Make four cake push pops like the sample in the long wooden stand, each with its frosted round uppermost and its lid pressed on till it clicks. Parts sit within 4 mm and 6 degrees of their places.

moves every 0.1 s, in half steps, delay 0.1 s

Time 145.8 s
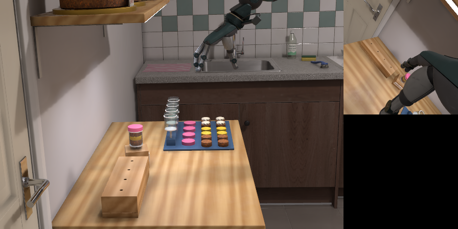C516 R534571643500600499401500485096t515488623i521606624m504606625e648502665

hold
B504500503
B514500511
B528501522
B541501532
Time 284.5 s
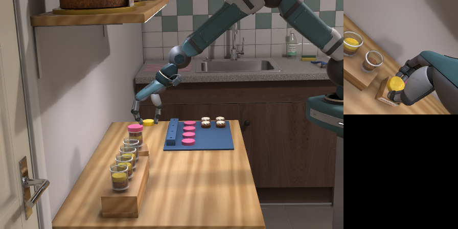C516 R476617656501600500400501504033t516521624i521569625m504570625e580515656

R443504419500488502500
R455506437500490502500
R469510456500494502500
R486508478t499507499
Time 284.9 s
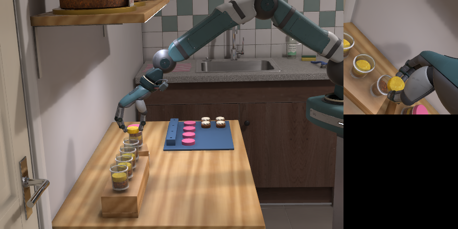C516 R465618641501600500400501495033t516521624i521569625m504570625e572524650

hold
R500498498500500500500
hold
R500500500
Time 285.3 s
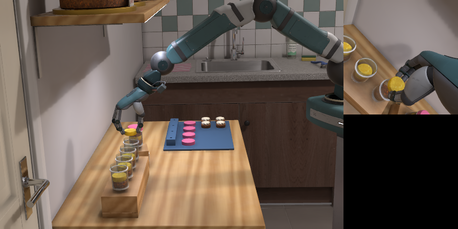C516 R463618639500600500400500495033t515521624i521569625m504570626e570525649

hold
R500508502
R500516500
R500520500
R500518500t501505499i500497499
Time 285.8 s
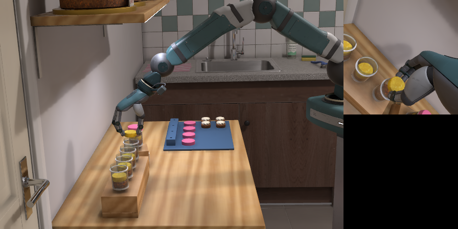C516 R463620639500600500400500495033t515521624i521569625m504570626e570526649

Rt500502500i500499500m500499500
Rt500499500i500501500m500501500
Rt500497500i500503500m500504500
Rt500495500i500505500m500506500
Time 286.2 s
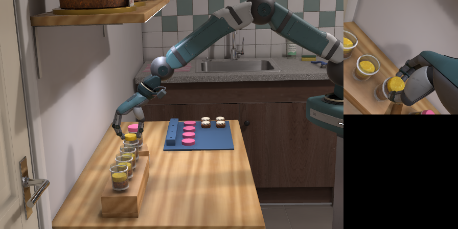C516 R463623639500600500400500495035t515520624i521570625m504570626e569527649

Rt500492500i500509500m500509500
Rt500496500i500507500m500506500
hold
Ri500501500
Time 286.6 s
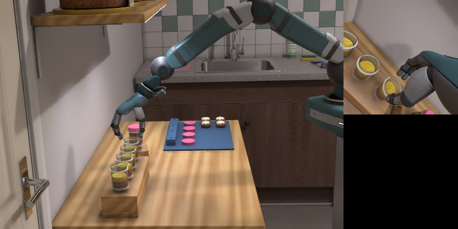C516 R463623639500600500400500495049t515514624i521578625m504578626e569527649

hold
hold
hold
R510484516500502500500
R522468534500506500500
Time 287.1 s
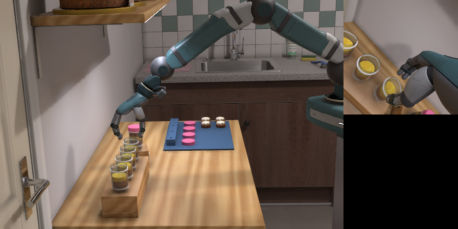C516 R464622640500600500400500495050t515514624i521579625m504579626e569527649

R539470559500510500500
R551482581500514500500
R557492589500516500500
R559496593500516500500
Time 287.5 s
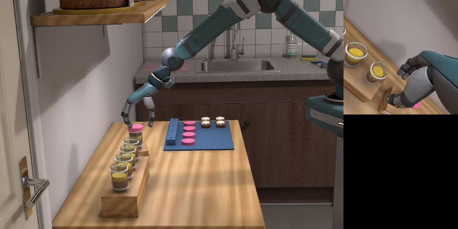C516 R473617654500600500400500504050t515514624i521579625m504579626e576519653

R559498593500516498500
R559500595500518498500
R559504595500518500500
R559510595500518500500
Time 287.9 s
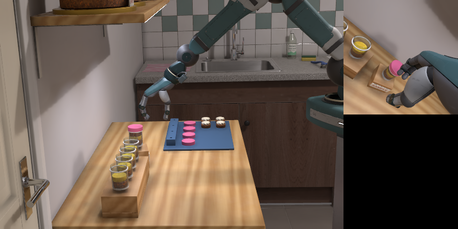C516 R485617674500600500401500517050t515514624i521579625m504579626e584512660

R559516595500518498500
R557522593500520498500
R557526593500520500500
R557526593502520500500
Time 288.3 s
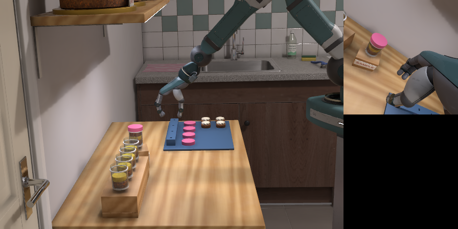C516 R498621694500600500405500531050t515514624i521579625m504579626e589509667

R559526593502520500500
R559526593500520500500
R559528593500522498500
R559526593500522498500
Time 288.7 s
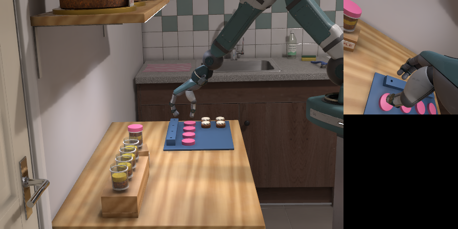C516 R510627713500600500411500546050t515514624i521579625m504579626e591510675

R559526593502520500500
R561526593502520500500
R561526593500522500500
R559526593500522500500
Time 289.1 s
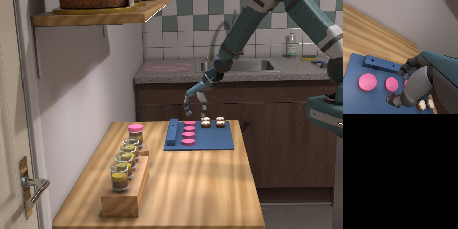C516 R523632733500600500420500559050t515514624i521579625m504579626e593512684

R559526591500520500500
R561526593500520500500
R561526593502520500500
R561526593502520500500
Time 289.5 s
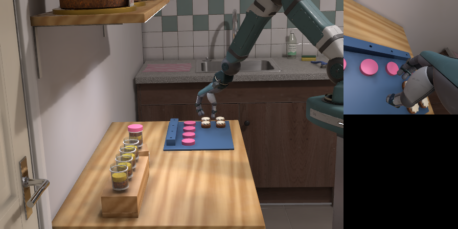C516 R535638753500600500430500572050t515514624i521579625m504579626e596516694

R561528589500520500500
R557528583500518500500
R545530565502512500500
R529530544502508500500
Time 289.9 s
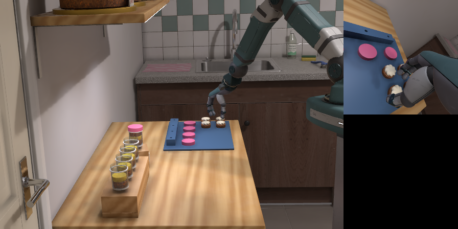C516 R546644771500600500441500581050t515514624i521579625m504579626e599522704

R516520522
hold
R502500500500500500500
hold
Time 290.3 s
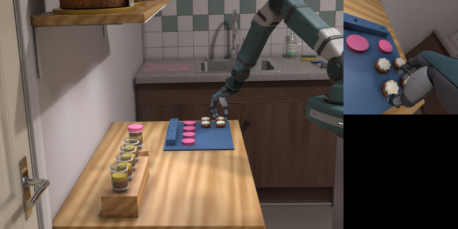C516 R549648775500600500443500582050t515514624i521579625m504579626e599526709

hold
R500504500
R500508500
R500510500
R500510500
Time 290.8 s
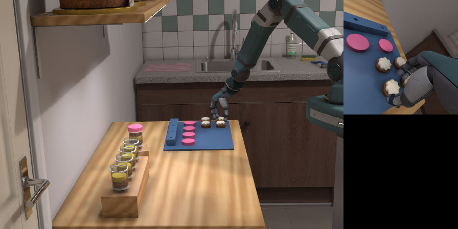C516 R549649775500600500443500582050t515514624i521579625m504579626e599527709

R500510500
R500508500
R500508500
R500510500
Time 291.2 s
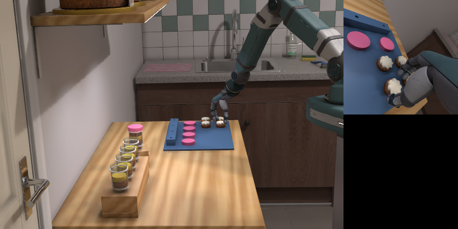C516 R549651775500600500443500582050t515514624i521579625m504579626e599528710

R500510500
R500510500
R500510500
R500510500
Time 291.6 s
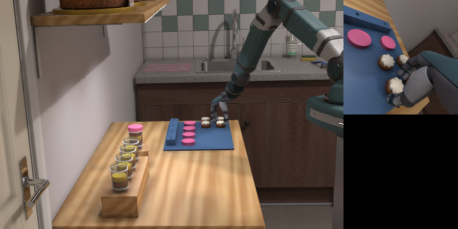C516 R549653775500600500443500582050t515514624i521579625m504579626e598530711

R500510500
R500508500
hold
R500502498
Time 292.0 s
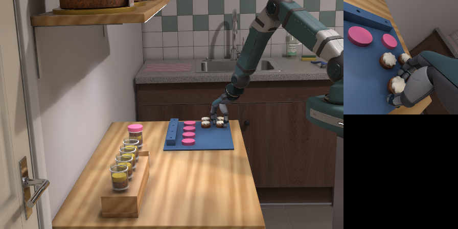C516 R549655775500600500443500582050t515514624i521579625m504579626e597531711

Rt500506500i500494500m500494500
Rt500510500i500490500
Rt500505500i500495500m500494500
Rt500504500i500495500m500494500
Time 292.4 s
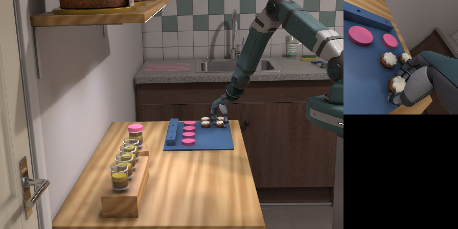C516 R549656775500600500443500582041t515518625i521574625m504575626e597531711

Rt500501500i500499500m500499500
Rt500504499i500497499m500499499
hold
Rt500505499i500497499m500498499
Ri500496500
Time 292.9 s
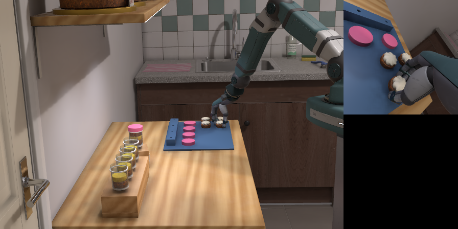C516 R549656775500600500443500582035t515521624i521571625m504572625e597531711

hold
hold
R498474496
R494448488500498500500
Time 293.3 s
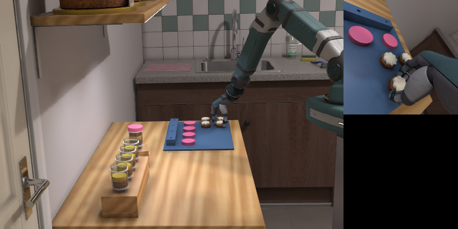C516 R549656775500600500443500582034t515522624i521570625m504571625e597531711

R483438462500492500500
R471446434500488500500
R459460417500484500500t501505499
R453474407500482500500t501506499m500498500
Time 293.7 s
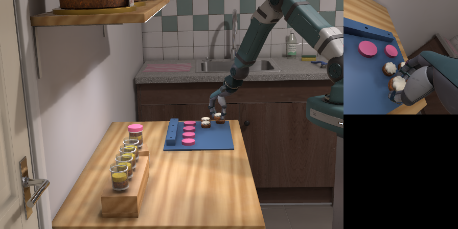C516 R546644767500600500439500579033t515522624i521570625m504571625e599522704

R453480403500480500500i500496499
R453480401498480500500t501506499
R451482401498480500500
R451482401500478500500
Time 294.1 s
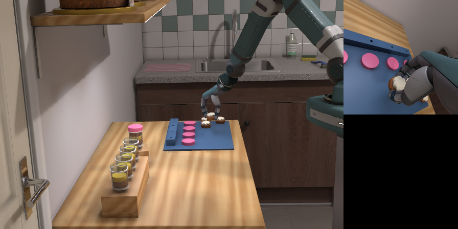C516 R536639747500600500428500570032t515523624i521569625m504571625e596515693

R451480399500478500500
R451480399498478500500
R451480399498478500500
R451480399500476500500
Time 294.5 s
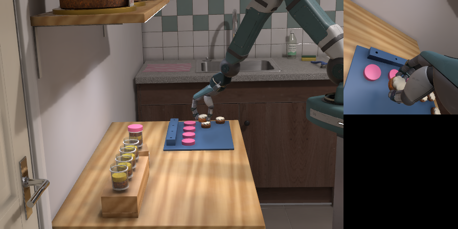C516 R526635725500600500418500557031t516523624i521569625m504570625e594511683

R451482399500476500500
R451482399498478500500
R451480399498478500500
R453480399500478500500
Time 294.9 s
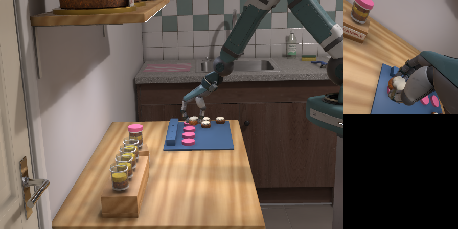C516 R516631704500600500409500541031t516524624i521569625m504570625e593508673

R453480399500476500500
R453480399500478500500
R451480399498478500500
R453480399498478500500
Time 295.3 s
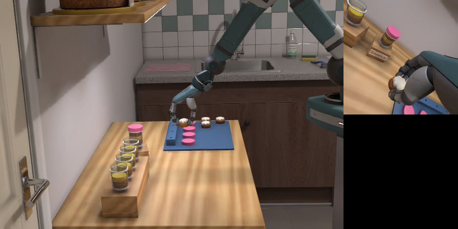C516 R507626683500600501403500525031t516524624i521569625m504570625e591507665

R453480399500480502500
R453480399500480502500
R455482399500480500500
R455482399500480500500
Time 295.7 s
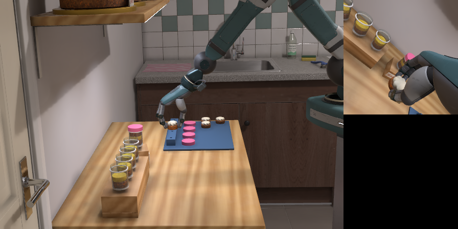C516 R497622662500600500400500509030t516524624i521569625m504570625e589508657

R455482399498482500500
R453484399498482500500
R455490399500482500500
R455494399500482502500
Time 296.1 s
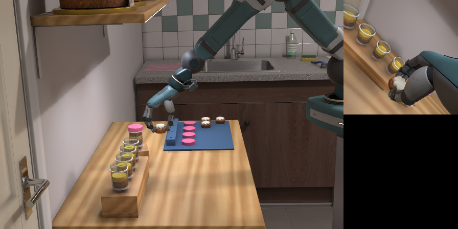C516 R487618640501600500400501494030t516524624i521569625m504570625e584511649

R455496399498484502500
R455496399498484500500
R455498399500484500500t500505499i499496499m500498499
R455500399500486502500
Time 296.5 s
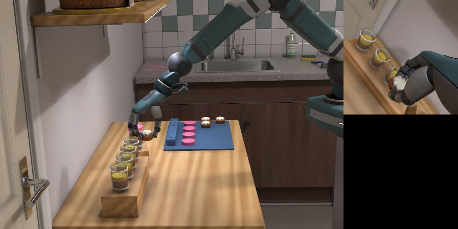C516 R477617618501600500402501481030t516524624i521569625m504570625e578518641

R455500399498486502500
R455500401498488502500
R457500405500488500500
R459502411500488500500
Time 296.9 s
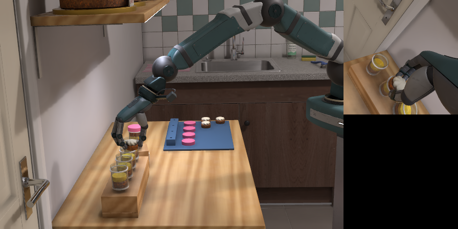C516 R467617597500600500404500471030t515524624i521569625m504569625e571529632

R469506428498492502500
R479508452498496502500
R490504476
R498502492500498502500
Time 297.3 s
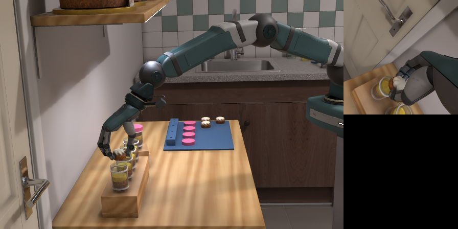C516 R460618581501600500406501465030t515524624i521569625m504569625e565542625

hold
R500498500
hold
R500500500
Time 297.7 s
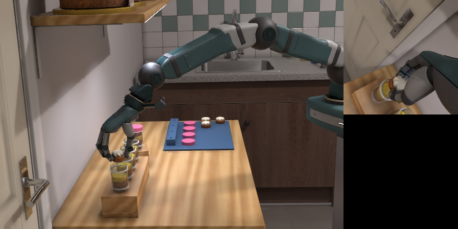C516 R459619580500600500407500464030t515524624i521569625m504569625e565543624

R500502500
R500508500
R500516500
R500518500
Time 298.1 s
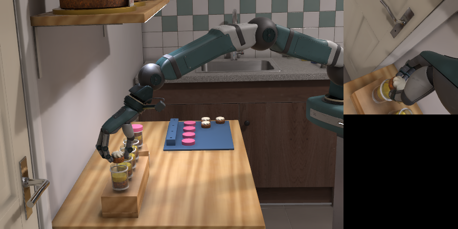C516 R459620580500600500407500464030t515524624i521569625m504569625e565544624

R500516500t499503500m500499500
R500510500t500501500i500499500m500499500
Rt500499500i500501500m500501500
Rt501497500i500504500m500504500
